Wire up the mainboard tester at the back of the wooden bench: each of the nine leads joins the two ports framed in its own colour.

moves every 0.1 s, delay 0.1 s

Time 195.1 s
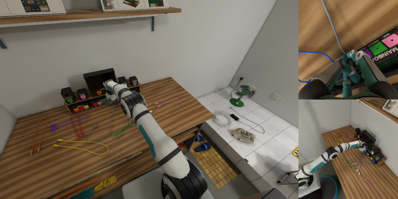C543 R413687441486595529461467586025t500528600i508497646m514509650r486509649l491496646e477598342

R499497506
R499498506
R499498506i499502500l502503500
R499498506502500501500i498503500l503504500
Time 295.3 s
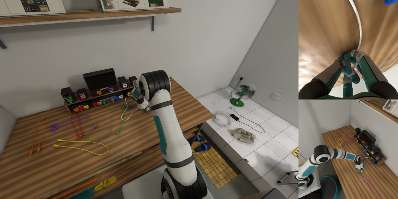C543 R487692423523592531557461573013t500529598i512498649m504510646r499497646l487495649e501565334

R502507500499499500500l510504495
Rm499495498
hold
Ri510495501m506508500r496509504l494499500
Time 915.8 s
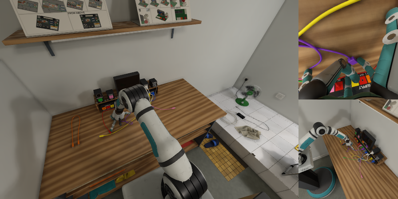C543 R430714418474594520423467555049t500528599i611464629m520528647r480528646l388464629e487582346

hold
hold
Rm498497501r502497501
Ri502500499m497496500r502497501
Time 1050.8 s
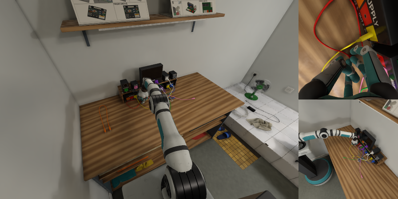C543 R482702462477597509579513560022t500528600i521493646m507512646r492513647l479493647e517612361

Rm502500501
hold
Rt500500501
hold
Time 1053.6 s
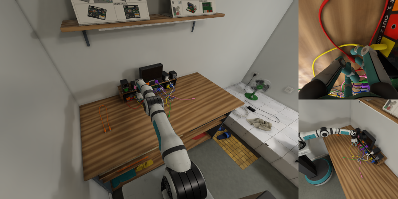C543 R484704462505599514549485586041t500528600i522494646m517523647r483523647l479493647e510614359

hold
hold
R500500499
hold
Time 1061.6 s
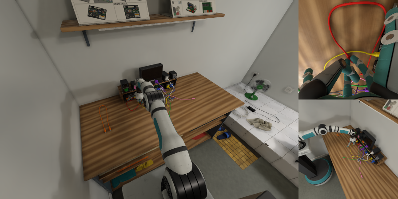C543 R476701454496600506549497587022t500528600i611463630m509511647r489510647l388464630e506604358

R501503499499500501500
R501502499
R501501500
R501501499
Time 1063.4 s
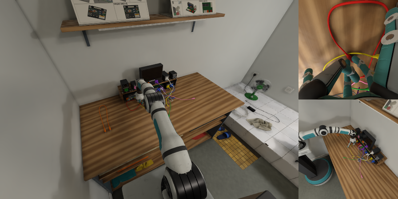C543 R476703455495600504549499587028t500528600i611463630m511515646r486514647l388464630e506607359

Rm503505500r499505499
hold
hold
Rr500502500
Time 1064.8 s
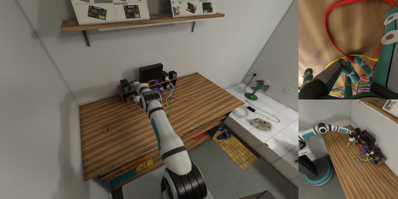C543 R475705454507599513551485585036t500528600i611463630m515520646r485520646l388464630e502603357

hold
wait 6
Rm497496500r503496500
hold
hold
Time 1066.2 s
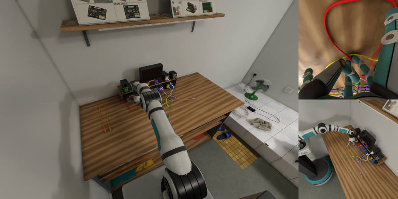C543 R475705453507599513551485585029t500528600i611463630m512516647r488516647l388464630e502603357

R501500499m496497500r504497500
Rm495497499
R501500499500501500500m493496498r506496498
Rm491495496r508495496
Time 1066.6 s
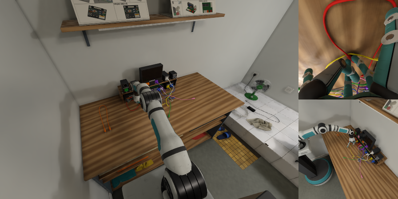C543 R479705453507599513550485585025t500528600i611463630m511513648r490513648l388464630e506602356

Rm490495495r509495495
R501501498
hold
Rm498501498r503502498
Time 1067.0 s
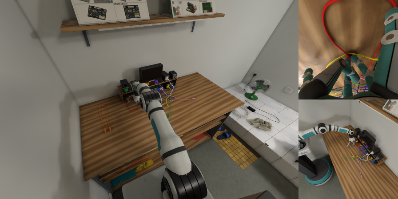C543 R475705454508599513552485584022t500528600i611463630m510511648r490510647l388464630e502603357

Rm498502499r504504499
Rr505505499
Rr507503498
Rr508501498
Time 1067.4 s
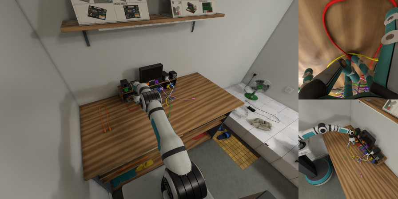C543 R475705454508599513552485584025t500528600i611463630m511513647r490513647l388464630e501603357

Rm502505500r500506500
hold
Rm501505500r498505500
Rm502505500r496503500
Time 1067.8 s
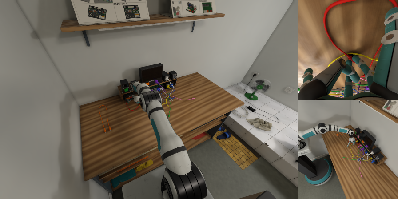C543 R475705453508599513552485584030t500528600i611463630m513516647r491517647l388464630e501603357

Rm502504500r493501500
Rm502502500r495500500
Rm500500499r498500500
hold
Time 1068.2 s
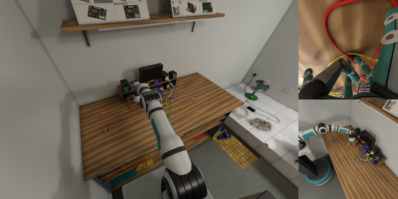C543 R475705453508599513552485584036t500528600i611463630m515520647r486519647l388464630e502603357

Rr501500500
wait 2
R499498497501498499500
R498498494501497499500
R497498494501497499500
R497498495501498499500
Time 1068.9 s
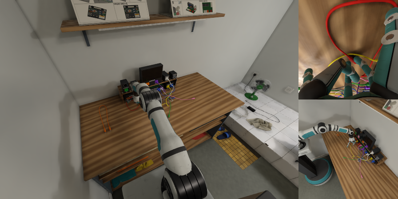C543 R475705452508599514550484585035t500528600i611463630m515519646r486519647l388464630e501601356

R498499496
R500500497500499500500
hold
hold
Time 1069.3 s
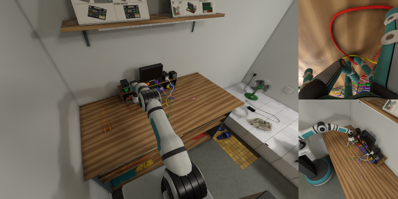C543 R474705451509598515547483586035t500528600i611463630m515520646r486519647l388464630e500599355

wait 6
Rm497496500r503496500
hold
Rm497496500r503496500
Rm497496500r503496500
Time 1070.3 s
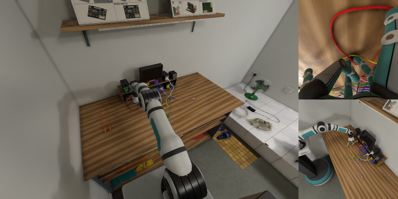C543 R474705451509598515547483586033t500528600i611463630m514518647r487518647l388464630e500599355

Rm497496500r503496500
Rm497496500r503496500
Rm497496500r503496500
Rm497496500r503496500
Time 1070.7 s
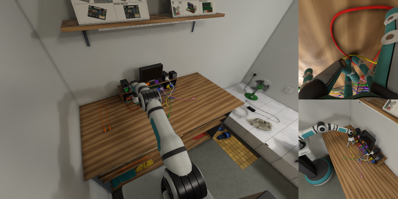C543 R474705451509598515547483586025t500528600i611463630m510514647r490513647l388464630e500599355

Rm497496499r503496499
Rm497496499r503496499
Rm497496499r503496499
Rm496497499r504497499
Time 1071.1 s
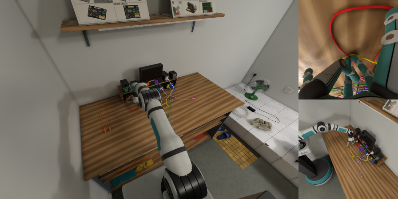C543 R474705451509598515547483586020t500528600i611463630m509511648r493509647l388464630e500599355

Rm495497499r505497499
Rr506497498
Rm494497498r508496496
Rr510494494
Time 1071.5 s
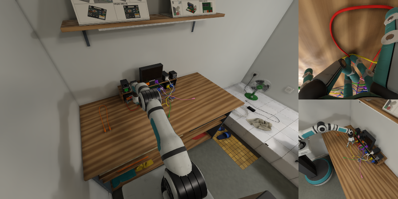C543 R477705450509598515547482587018t500528600i611463630m508510648r494507648l388464630e504599355

hold
hold
hold
R500499499r503500498
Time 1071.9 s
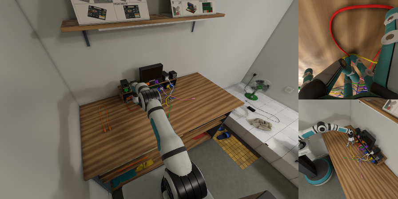C543 R474705451509598515547483586016t500528600i611463630m508509648r495505647l388464630e500599355

R500498499r503503499
R501497499r504505499
R501495499r507504498
R501494500r509501497
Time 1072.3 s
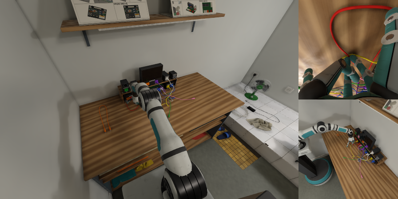C543 R473705451509598515547483586017t500528600i611463630m507510649r493506646l388464630e500599355

R501493500r511498495
R501492499
R501491499
R501492499r499498500
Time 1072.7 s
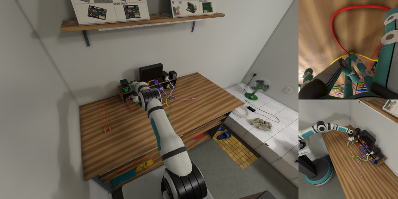C543 R474703451509598515547483586017t500528600i611463630m509509649r495507646l388464630e501597355

R501494499
hold
hold
Rr502500500
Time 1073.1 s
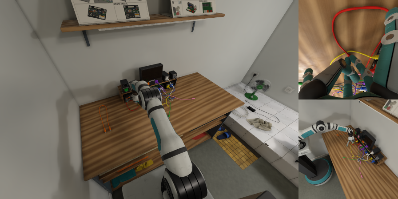C543 R474700451509598515547483586015t500528600i611463630m506509648r494505645l388464630e501596354

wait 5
Rm503504500r499505500
hold
hold
Rm503504500r498505500
Rm503504500r498504500
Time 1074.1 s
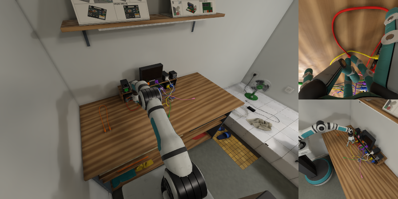C543 R474700451509598515547483586019t500528600i611463630m508512648r493508645l388464630e501596354

Rm503504500r497504500
Rm503504500r497504500
Rm503504500r497504500
Rm503504500r496505501
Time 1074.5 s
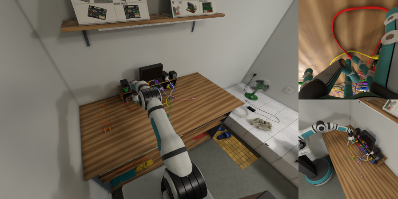C543 R474700451509598515547483586026t500528600i611463630m511516648r491513645l388464630e501596354

Rr496506501
Rm501502499r497505501
Rr498503501
Rm500500499
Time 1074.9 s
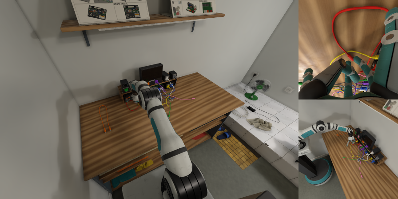C543 R474700451509598515547483586034t500528600i611463630m514520648r487518646l388464630e501596354

hold
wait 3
R503502501499503501500
R506506502498505502500
R507509502498505502500
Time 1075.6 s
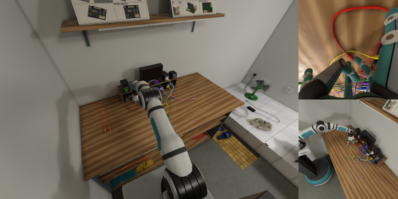C543 R474701451509599514549483586035t500528600i611463630m514520647r486520647l388464630e501597355

R505508502499504501500
R503506501
R502504500
hold
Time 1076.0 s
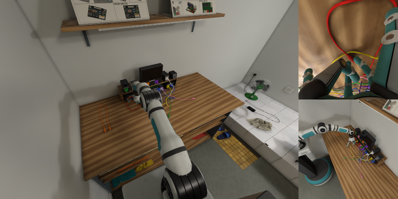C543 R475704452508599512554486583035t500528600i611463630m514520647r486520647l388464630e502601356

R501500499
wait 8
Rm497496500r503496500
hold
Rm497496500r503496500
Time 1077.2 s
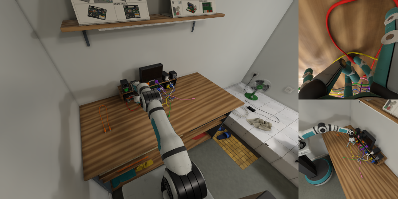C543 R476705452508599512554486583034t500528600i611463630m514519647r486519647l388464630e502602356

Rm497496500r503496500
Rm497496500r503496500
Rm497496500r503496500
Rm497496500r503496500
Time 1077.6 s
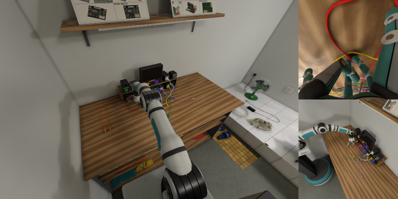C543 R476705452508599512554486583028t500528600i611463630m511515647r489515647l388464630e502602356

Rm497496500r503496500
Rm495495498r505496498
Rm494495497r507496497
Rm494497496r508497496
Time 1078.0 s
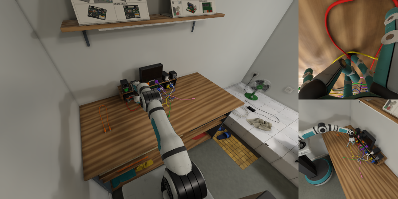C543 R479704452508599512553486583023t500528600i611463630m510511648r490511648l388464630e506601356

Rm494501497r508499496
hold
hold
hold
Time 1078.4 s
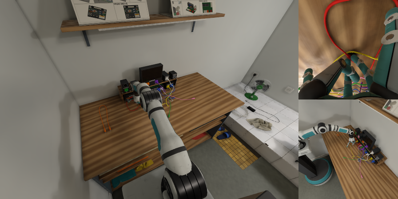C543 R476705452508599512554486583022t500528600i611463630m511510647r491510647l388464630e502602356

R501498499
R501497499
R501496500
R501495500
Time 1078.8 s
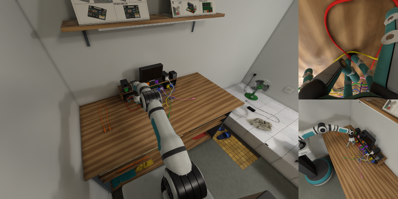C543 R476705452508599512554486583023t500528600i611463630m511511647r491511647l388464630e502601356

R501494499
R501494499
R501494499
R501496499
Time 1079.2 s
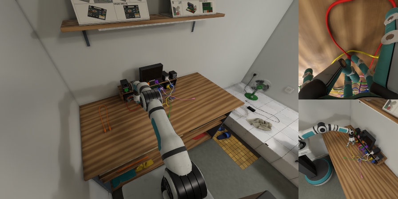C543 R476703452508599512554486583023t500528600i611463630m511511647r491511647l388464630e502600356

hold
hold
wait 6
R499497500499501501500
R498496501498502503500
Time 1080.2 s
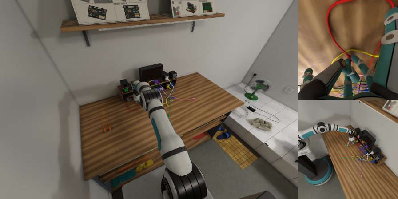C543 R476702452508599512554486583023t500528600i611463630m511511647r491511647l388464630e502600356

R496496502497504506500
R495497503496504507500
R495499503495504507500
R496502502495503506500
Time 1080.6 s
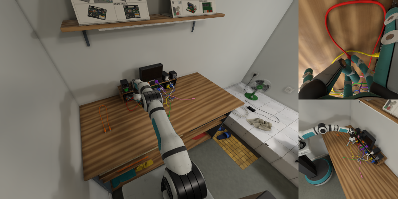C543 R474701453501600507558493581023t500528600i611463630m511511647r491511647l388464630e503604357

R499503501497502504500
R501504500
R501502499
R500502498
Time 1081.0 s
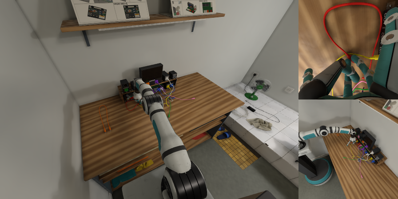C543 R472702454496600502561501579023t500528600i611463630m511511647r491511647l388464630e504611359

R500500499
hold
hold
hold
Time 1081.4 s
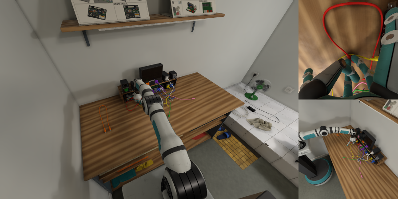C543 R472703454496600503561501579023t500528600i611463630m511511647r491511647l388464630e504611359

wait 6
Rm503504500r497504500
hold
Rr497504500
Rm503504500r497504500
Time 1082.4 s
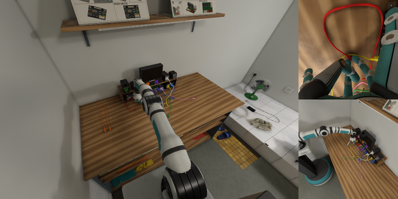C543 R472703454496600503561501579027t500528600i611463630m513514647r489514646l388464630e504611359

Rm502505500r497505500
hold
hold
Rm500502500
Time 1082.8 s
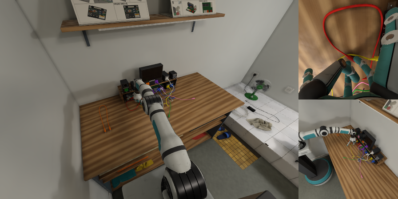C543 R472703454496600503561501579033t500528600i611463630m515518647r486518646l388464630e504611359

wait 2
R501500499503499496500
R500501500506498492500
R499502499507497490500
R499503499507498491500
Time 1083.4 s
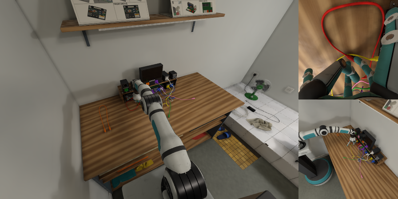C543 R476704453501600507559494580035t500528600i611463630m515520647r485519646l388464630e506609357

R500503498504499495500
R500503498
R500501498
R500500497
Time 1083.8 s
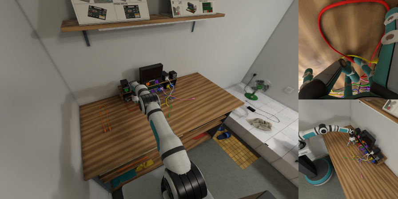C543 R472706454509599513557484581035t500528600i611463630m515520647r485519646l388464630e500607357

hold
hold
hold
hold
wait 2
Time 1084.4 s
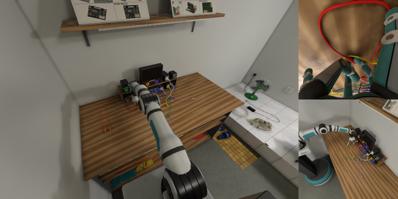C543 R472706454509599513557484581036t500528600i611463630m515520647r485519646l388464630e500606357

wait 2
Rm497496500r503496500
hold
Rr503496500
Rm497496500r503496500
Rm497496500r504497500
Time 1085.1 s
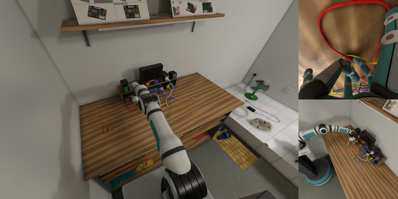C543 R472706454509599513557484581031t500528600i611463630m513517647r487516647l388464630e500606357

Rr505497500
Rm496497500r506498500
Rm494497499r508497498
Rm493496498r509497497
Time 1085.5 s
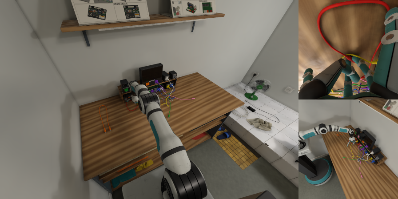C543 R475705453509599513557484581028t500528600i611463630m512515648r489514648l388464630e504606356

Rm491495495r509498496
hold
hold
Rm497500499r501501499
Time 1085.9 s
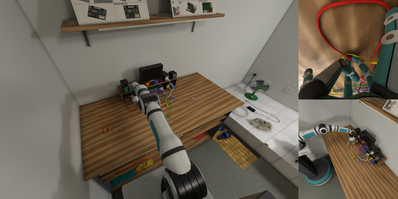C543 R472706454509599513557484581026t500528600i611463630m512513648r490513647l388464630e499606357

Rm495500498r502501499
Rm494500497r503502498
Rm492500497r505501498
Rm490499496r507501497
